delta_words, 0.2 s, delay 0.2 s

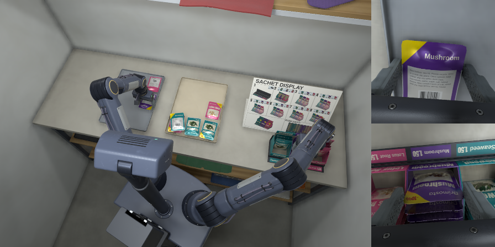R 517 1189 439, -1 100 -4, -98 0 21, 79. L -305 1288 794, 0 100 0, -96 0 29, 84. Base. Camera 1305, -5 89 45, 100 5 0

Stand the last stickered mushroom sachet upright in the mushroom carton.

R down 2 away 1 tipaway 0 open 15 L up 12 tipaway 0 close 10 B500500500
